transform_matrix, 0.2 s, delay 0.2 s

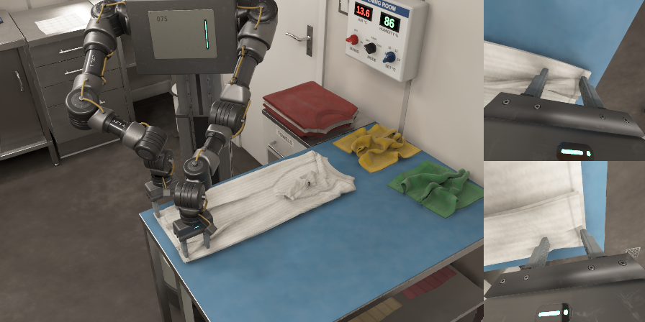R 462 -58 843, 0 0 -100, 56 -83 0, 60. L 644 62 846, 0 0 -100, 55 -83 0, 60. Base. Camera 1753 306 1959, -81 -7 -58, -5 100 -4
right matrix: 0.831 0.556 -0.002 0.462 0.556 -0.831 0.002 -0.058 -0.001 -0.003 -1.000 0.843; gripper: 0.060
left matrix: 0.833 0.553 -0.002 0.644 0.553 -0.833 -0.004 0.062 -0.004 0.002 -1.000 0.846; gripper: 0.060
base: 0.000 0.000 0.000

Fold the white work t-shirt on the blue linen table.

right matrix: 0.832 0.555 -0.001 0.459 0.555 -0.832 0.002 -0.055 0.000 -0.002 -1.000 0.840
left matrix: 0.834 0.552 0.000 0.642 0.552 -0.834 -0.004 0.065 -0.003 0.003 -1.000 0.842
